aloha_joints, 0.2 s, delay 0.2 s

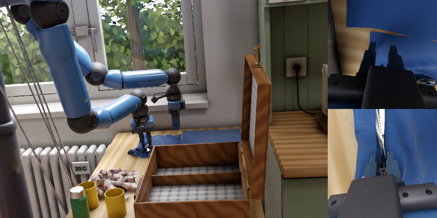R joints -32 4 89 5 -78 -31, 441 36 21, 17 22 -96, 89 -46 5, 18. L joints -17 33 54 0 -87 -16, 602 61 54, 0 0 -100, -54 -84 0, 26. Torso joints 770. Base. Camera -185 -1514 659, 41 87 -28, 89 -45 -10
[-0.289, 0.581, 0.938, -0.003, -1.524, -0.283, 0.28, -0.561, 0.071, 1.556, 0.095, -1.364, -0.549, 0.19, 0.770, 0.000, 0.000, 0.000]

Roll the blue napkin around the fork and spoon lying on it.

[-0.289, 0.581, 0.937, -0.003, -1.523, -0.283, 0.28, -0.562, 0.072, 1.554, 0.095, -1.364, -0.548, 0.14, 0.770, 0.000, 0.000, 0.000]
